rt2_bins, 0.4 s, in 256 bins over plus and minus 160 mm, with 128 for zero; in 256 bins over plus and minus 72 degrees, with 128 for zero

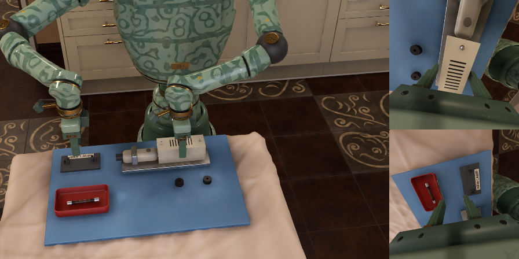R 456 -337 918, 0 -1 -100, -100 1 0, 42. L 413 -33 843, 0 0 -100, -100 2 0, 72. Base. Camera 1635 -178 1949, -75 11 -65, 15 99 0

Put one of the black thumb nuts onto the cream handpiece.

0 128 128 128 128 128 128 155 129 128 150 128 128 130 89 128 128 128
